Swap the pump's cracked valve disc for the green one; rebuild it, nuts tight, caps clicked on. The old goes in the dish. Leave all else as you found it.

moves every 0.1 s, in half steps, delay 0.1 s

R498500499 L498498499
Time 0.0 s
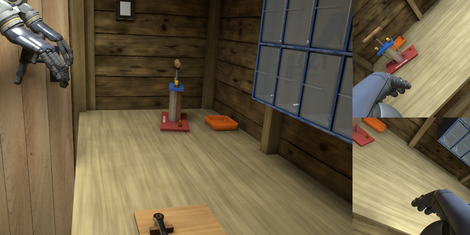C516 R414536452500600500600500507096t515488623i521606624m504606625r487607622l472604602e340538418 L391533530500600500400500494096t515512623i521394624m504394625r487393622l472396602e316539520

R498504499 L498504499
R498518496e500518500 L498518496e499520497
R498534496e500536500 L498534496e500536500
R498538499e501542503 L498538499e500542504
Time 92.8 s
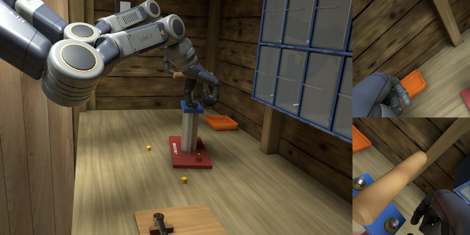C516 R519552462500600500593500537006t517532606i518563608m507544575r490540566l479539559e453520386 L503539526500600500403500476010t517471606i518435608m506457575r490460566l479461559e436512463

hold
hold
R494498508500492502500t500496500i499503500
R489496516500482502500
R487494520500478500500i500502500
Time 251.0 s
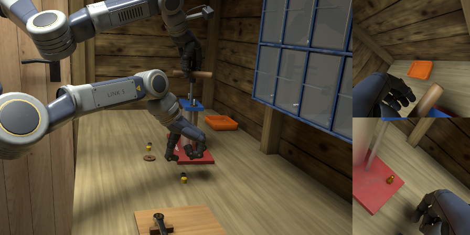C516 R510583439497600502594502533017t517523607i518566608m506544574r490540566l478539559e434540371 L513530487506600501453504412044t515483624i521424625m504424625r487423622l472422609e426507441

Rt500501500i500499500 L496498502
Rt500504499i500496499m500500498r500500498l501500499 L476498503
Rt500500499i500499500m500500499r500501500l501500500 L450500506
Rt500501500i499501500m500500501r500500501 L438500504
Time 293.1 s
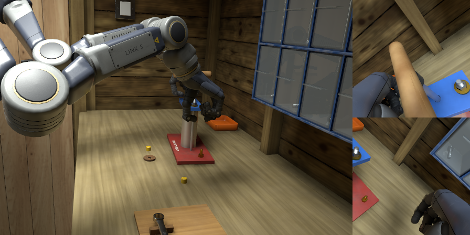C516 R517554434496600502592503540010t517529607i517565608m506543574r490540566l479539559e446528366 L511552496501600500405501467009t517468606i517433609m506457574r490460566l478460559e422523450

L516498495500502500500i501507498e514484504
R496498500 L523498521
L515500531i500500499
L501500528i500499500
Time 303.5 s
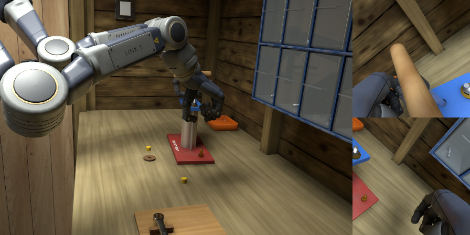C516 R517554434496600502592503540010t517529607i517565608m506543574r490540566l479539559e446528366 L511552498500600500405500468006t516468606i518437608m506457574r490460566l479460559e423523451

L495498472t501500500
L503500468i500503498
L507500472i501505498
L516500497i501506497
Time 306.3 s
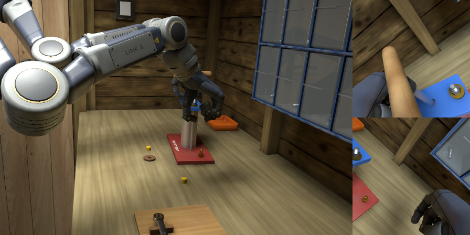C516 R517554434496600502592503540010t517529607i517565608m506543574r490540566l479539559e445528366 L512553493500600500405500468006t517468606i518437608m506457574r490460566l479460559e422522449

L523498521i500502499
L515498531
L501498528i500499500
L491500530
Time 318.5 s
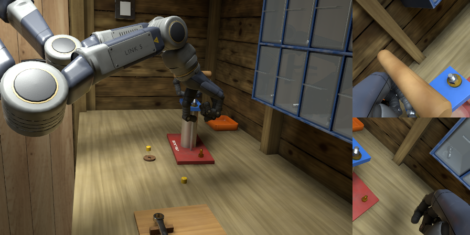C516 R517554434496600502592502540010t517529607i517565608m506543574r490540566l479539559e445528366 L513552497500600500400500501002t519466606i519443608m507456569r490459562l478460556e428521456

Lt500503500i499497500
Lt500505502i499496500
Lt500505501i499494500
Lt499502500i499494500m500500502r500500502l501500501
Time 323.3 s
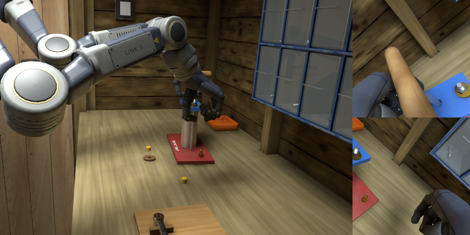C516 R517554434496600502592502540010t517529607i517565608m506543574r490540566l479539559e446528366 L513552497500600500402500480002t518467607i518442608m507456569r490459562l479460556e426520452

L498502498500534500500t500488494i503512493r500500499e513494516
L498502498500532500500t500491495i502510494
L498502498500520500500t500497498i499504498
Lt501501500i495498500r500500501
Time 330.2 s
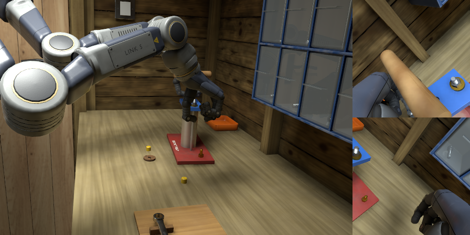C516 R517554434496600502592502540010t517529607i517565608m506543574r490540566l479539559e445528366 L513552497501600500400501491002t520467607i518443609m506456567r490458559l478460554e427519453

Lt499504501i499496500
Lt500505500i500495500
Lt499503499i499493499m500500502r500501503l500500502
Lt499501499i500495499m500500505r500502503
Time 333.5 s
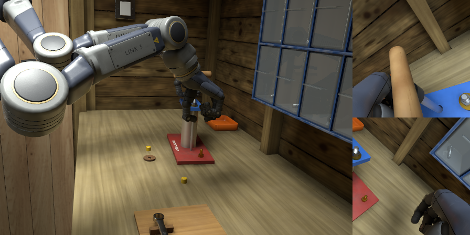C516 R517554434496600502592503540010t517529607i517565608m506543574r490540566l479539559e445528366 L513552497500600500410500456002t518467606i519443608m506457574r490460566l479461559e424519448

Lt500497498i501505497m500500498r500499498
Lt500496499l500500498
Lt500496498i501506497m500500498r500500498
Lt500495498i501507497m500500498
Ll500500499
Lt500494497i501508496m500500498r500500499
hold
Lt501493496i502509495r500499499l501500499
hold
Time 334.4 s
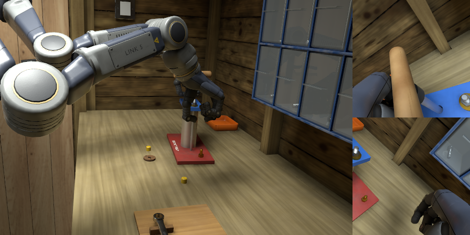C516 R517554434496600502592503540010t517529607i517565608m506543574r490540566l479539559e445528366 L513552497500600500410500456001t518466606i519443608m507457570r490459562l479461556e424519448

Lt501491495i502510494r500500499
hold
Lt501490495i502511494m500500499l500499499
hold
Lt501489494i502512493r500499499
hold
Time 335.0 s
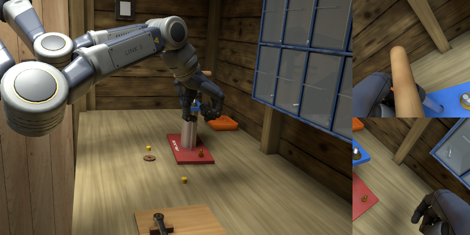C516 R517554434496600502592503540010t517529607i517565608m506543574r490540566l479539559e445528366 L513552497500600500410500456001t519466606i523443608m507457569r490459562l479460555e424519448

Lt500487493i498513492m500499499
hold
Lt502486492i497514491r499500499l500500499
L496500502500502500500
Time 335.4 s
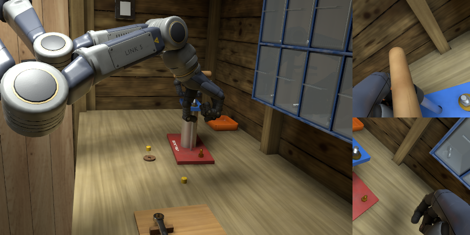C516 R517554433496600502592503540010t517529607i517565608m506543574r490540566l479539559e445528366 L513552497500600500410500456001t516466606i521443609m507456568r490459561l479460555e424519448

L496502504500514500500e504496502
L496502504500526500500t504485491i502516490m500500499r500500499
L496502504500530500500
L496502504500532500500t504483490i503517489
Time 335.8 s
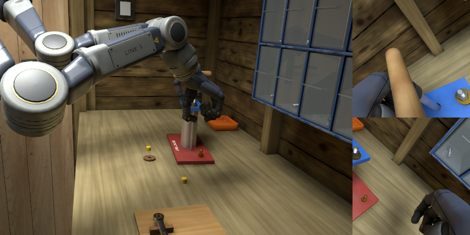C516 R517554434496600502592502540010t517529607i517565608m506543574r490540566l479539559e445528366 L513552496500600500404500471002t517466607i519442609m507456567r490459560l478460554e425519449

L496502504500532500500
L496502504500532500500t503482489i504518488m500500499r500499499l500500499
L496502504500532500500t502481488i504519487
L496502502500530500500t501485492i503515491
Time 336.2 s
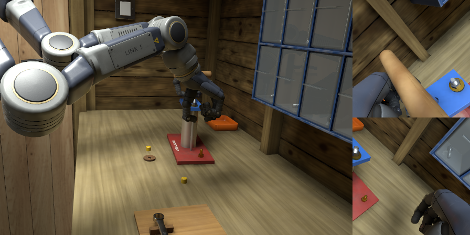C516 R517554434496600502592503540010t517529607i517565608m506543574r490540566l479539559e445528366 L513552497500600500400500494002t520466607i518442609m507456566r490458559l478460554e427519453

L496502502500518500500t499495497i501506497r500501500
Lt499501500i500499500m500500501r500501501l500500501
Lt498502500i499498500
Lt499504500i500496500
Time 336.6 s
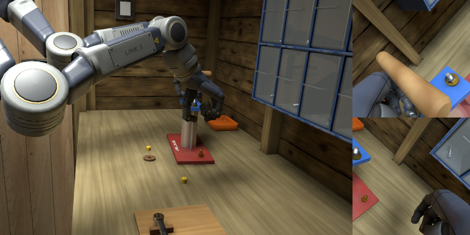C516 R517554434496600502592503540010t517529607i517565608m506543574r490540566l479539559e445528366 L513552497500600500400500502003t520467606i518441609m507456567r490459560l478460554e428519454

Lt499505500i499495500
Li499493499m500500502r500500502l500500502
Lt499501500i500496499m500501505
Lt499500500i500498499m500500505
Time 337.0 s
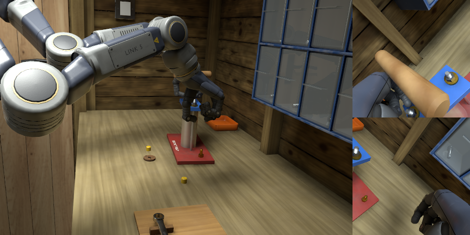C516 R517554434496600502592503540010t517529607i517565608m506543574r490540566l479539559e445528366 L513553497500600500400500502011t519472606i517435608m507456569r490459561l478460556e428519454

Lm500500504r500500502l501500502
L498498502t499500500m500500503r500500502
L498498506r500500502
L498498508r500500502l500500501
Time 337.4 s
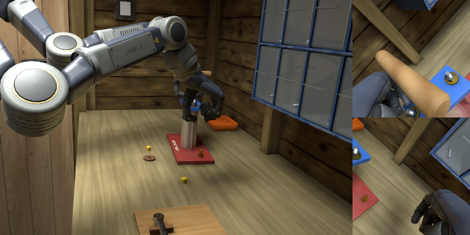C516 R517554434496600502592502540010t517529607i517565608m506543574r490540566l479539559e445528366 L513553497500600500400500502011t518471606i518434608m507457574r490459563l478460557e428519455

L496498506r500500502
Ll500501501
Lr500501501
Lr500501501
L496498504l501500501
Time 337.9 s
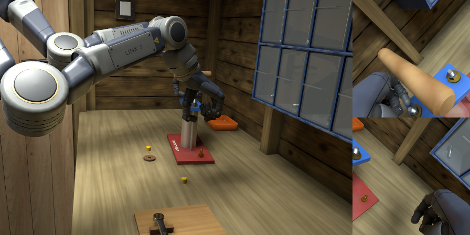C516 R517554434496600502592503540010t517529607i517565608m506543574r490540566l479539559e445528366 L513552498500600500400500502011t518471606i518434608m507457574r490460566l478461559e428519455

L489496520e506494504
L477494531
L454494510
L433498478
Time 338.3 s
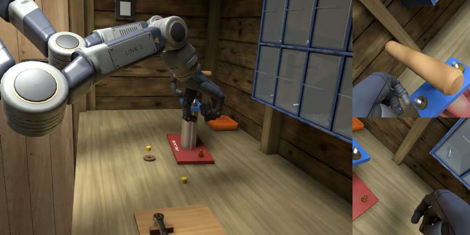C516 R517554434496600502592503540010t517529607i517565608m506543574r490540566l479539559e445528366 L508552501500600500400500502011t518471606i518434608m507457574r490460566l479461560e427520454

L425500457e448528454
R496498500 L426504451t500503500i500497500e441526456
R498496514500498500500 L436520454500496500500e435530462
R497494530500496500500 L447536460500490502500
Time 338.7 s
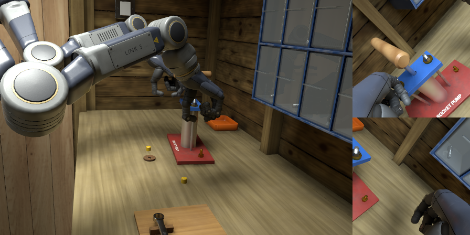C516 R517554435496600502591503540010t517529607i517565608m506543574r490540566l479539559e446527367 L492554491501600500400501501014t518473606i518432608m507457574r490460566l479461560e414527444

R496492546500496500500 L461552469500482502500
R494490558500494500500 L473564475500476500500
R493488576500492498500 L479574477500474500500
R497486586500492498500e528470551 L483578477500474500500e444518490
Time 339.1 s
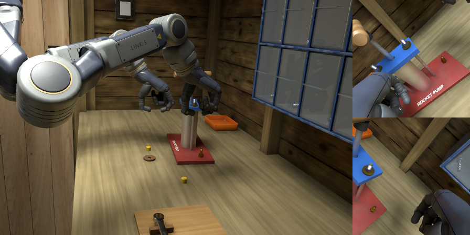C516 R516552447496600502589502545010t517529607i517565608m506543574r490540566l479539559e450524374 L486567485500600500401500484015t518474606i518432608m507457574r490460566l479461560e398535441

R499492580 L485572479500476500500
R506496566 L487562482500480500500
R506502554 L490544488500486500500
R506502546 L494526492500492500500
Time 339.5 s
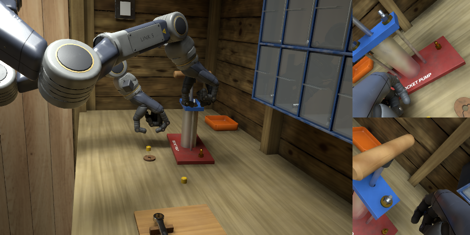C516 R517551463496600502588503546010t517529607i517565608m506543574r490540566l479539559e454519385 L484581481500600500405500469015t518474606i518431608m507457574r490460566l479461560e389537439

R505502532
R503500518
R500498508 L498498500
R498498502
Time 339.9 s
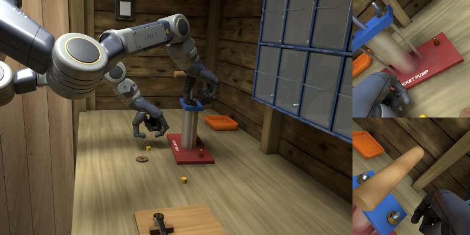C516 R518552468496600502589502546010t517529607i517565608m506543574r490540566l479539559e455517390 L483583481500600500405500468015t518474606i518431608m507457574r490460566l479461560e389537439

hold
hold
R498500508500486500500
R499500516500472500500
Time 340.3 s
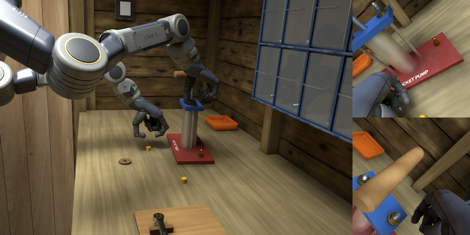C516 R518552468496600502587502550010t517529607i517565608m506543574r490540566l479539559e455517390 L483582481500600500405500468015t518474606i518431608m507457574r490460566l479461560e389537439

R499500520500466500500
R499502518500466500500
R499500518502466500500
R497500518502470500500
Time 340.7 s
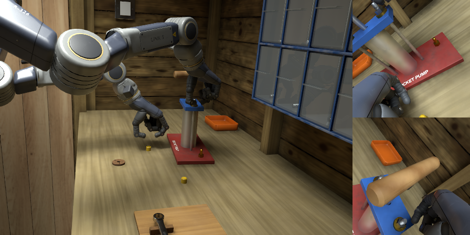C516 R519552472495600501571502571010t517529607i517565608m506543574r490540566l479539559e455515393 L483582481500600500405500468015t518474606i518431608m507457574r490460566l479461560e389537439

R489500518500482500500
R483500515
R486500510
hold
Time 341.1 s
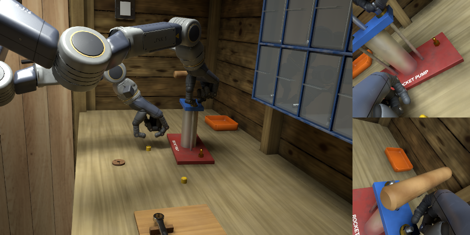C516 R517553476495600501565503576010t517529607i517565608m506543574r490540566l479539559e455515395 L483582481500600500405500468015t518474606i518431608m507457574r490460566l479461560e389537439

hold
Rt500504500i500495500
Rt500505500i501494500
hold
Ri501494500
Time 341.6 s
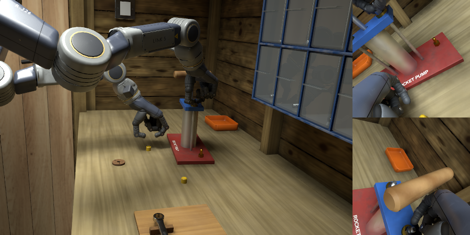C516 R516553476495600501565503576005t517532607i518561608m506543574r490540566l479539559e455515395 L483582481500600500405500468015t518474606i518431608m507457574r490460566l479461560e389537439

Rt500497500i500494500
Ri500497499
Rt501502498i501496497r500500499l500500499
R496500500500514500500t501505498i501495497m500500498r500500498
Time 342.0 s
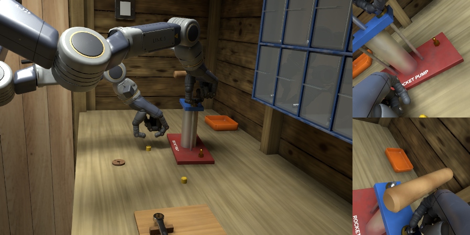C516 R517553476495600501565502576005t517531607i518557609m506543574r490540566l479539559e455515395 L483583481500600500405500468015t518474606i518431608m507457574r490460566l479461560e389537439

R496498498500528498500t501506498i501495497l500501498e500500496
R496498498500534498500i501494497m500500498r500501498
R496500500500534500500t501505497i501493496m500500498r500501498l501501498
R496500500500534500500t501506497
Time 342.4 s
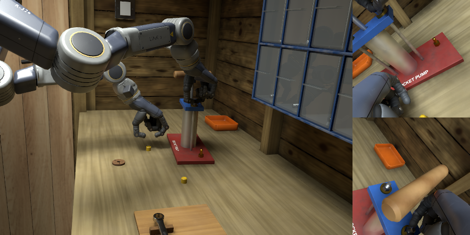C516 R517553476496600502579502561003t517533607i518557608m506543572r490541564l478540557e455515394 L483582481500600500405500468015t518474606i518431608m507457574r490460566l479461560e389537439

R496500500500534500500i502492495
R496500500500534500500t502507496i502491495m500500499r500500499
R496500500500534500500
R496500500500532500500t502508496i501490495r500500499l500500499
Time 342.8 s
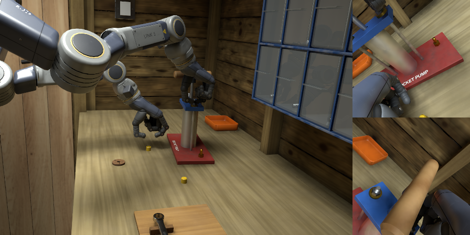C516 R516553475497600503592502539002t516533607i519557608m507543570r490541563l479540556e454516397 L483582481500600500405500468015t518474606i518431608m507457574r490460566l479461560e389537439

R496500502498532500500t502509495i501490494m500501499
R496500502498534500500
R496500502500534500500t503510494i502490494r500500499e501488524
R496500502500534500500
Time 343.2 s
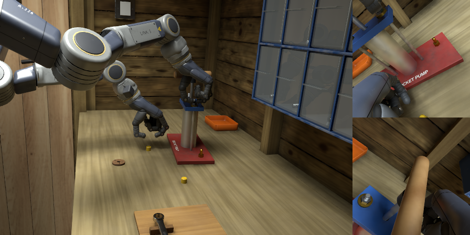C516 R516552475497600503599502514002t516533607i518557608m507544569r490541562l479540556e454514401 L483582481500600500405500468015t518474606i518431608m507457574r490460566l479461560e389537439

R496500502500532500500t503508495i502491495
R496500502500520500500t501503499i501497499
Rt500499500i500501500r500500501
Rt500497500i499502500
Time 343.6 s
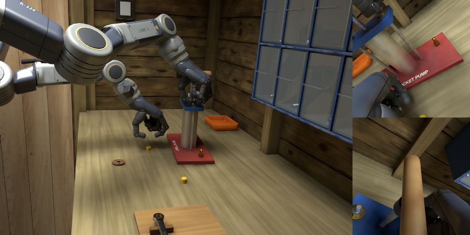C516 R516552475498600504600502495002t516534607i519557608m507544569r490541561l479540555e454513404 L483582481500600500405500468015t518474606i518431608m507457574r490460566l479461560e389537439

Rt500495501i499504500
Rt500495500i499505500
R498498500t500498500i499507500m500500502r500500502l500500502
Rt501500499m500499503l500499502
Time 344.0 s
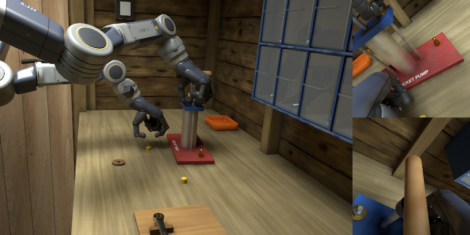C516 R516553475498600504600502496009t516528607i518561608m507544569r491541562l479540555e454513405 L483582481500600500405500468015t518474606i518431608m507457574r490460566l479461560e389537439

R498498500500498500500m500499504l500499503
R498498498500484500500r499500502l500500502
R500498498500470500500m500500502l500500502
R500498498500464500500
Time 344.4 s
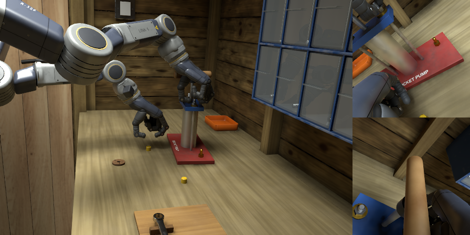C516 R516553475498600503600502504011t517529606i517566608m507543573r490541565l479539559e454514402 L483582481500600500405500468015t518474606i518431608m507457574r490460566l479461560e389537439

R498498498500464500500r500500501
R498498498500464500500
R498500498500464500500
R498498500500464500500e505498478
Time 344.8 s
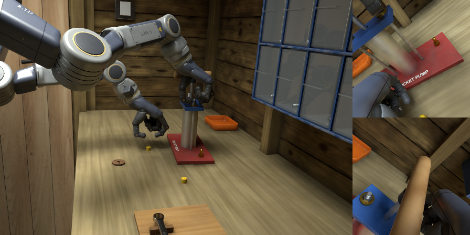C516 R516553475497600502595502531011t517529606i517566608m507543574r490541566l478539560e454516397 L483582481500600500405500468015t518474606i518431608m507457574r490460566l479461560e389537439

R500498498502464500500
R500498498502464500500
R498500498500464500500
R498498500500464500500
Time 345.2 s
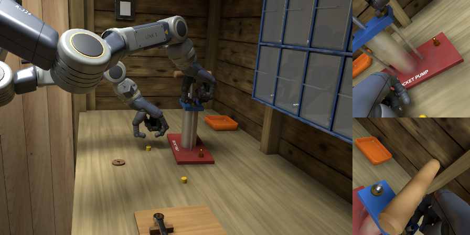C516 R516553475496600502583502556011t517529606i517566608m507543574r490541566l478539560e455516393 L483582481500600500405500468015t518474606i518431608m507457574r490460566l479461560e389537439

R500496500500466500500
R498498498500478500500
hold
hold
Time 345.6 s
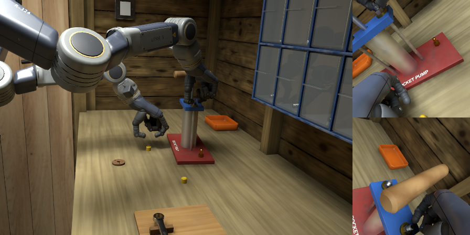C516 R517552474496600501570502572011t517529606i517566608m507543574r490541566l478539560e455515393 L483582481500600500405500468015t518474606i518431608m507457574r490460566l479461560e389537439

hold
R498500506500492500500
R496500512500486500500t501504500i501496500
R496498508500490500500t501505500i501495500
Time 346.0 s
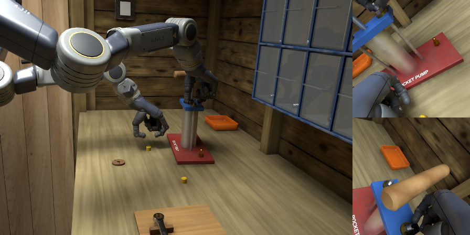C516 R517553475495600501567502574011t517529606i517566608m507543574r490541566l478539560e456515394 L483582481500600500405500468015t518474606i518431608m507457574r490460566l479461560e389537439

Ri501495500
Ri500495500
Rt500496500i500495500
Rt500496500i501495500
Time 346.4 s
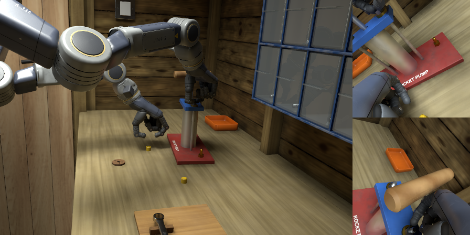C516 R516553476495600501565502576003t518533606i518559608m507543574r490541566l478539560e456514394 L483582481500600500405500468015t518474606i518431608m507457574r490460566l479461560e389537439

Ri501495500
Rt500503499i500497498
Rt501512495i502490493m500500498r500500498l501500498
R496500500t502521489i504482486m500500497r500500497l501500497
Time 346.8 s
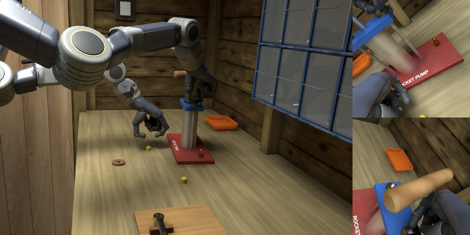C516 R517553476495600501565502576003t518532606i518556608m507543574r490541566l478539559e456514394 L483583481500600500405500468015t518474606i518431608m507457574r490460566l479461560e389537439

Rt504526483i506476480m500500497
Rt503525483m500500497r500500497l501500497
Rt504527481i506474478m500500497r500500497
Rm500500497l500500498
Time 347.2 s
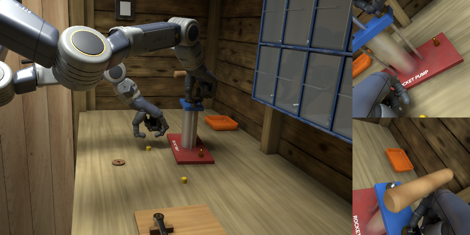C516 R516552476495600501565502576002t518534606i519557609m507543570r490540562l479539556e456514394 L483582481500600500405500468015t518474606i518431608m507457574r490460566l479461560e389537439

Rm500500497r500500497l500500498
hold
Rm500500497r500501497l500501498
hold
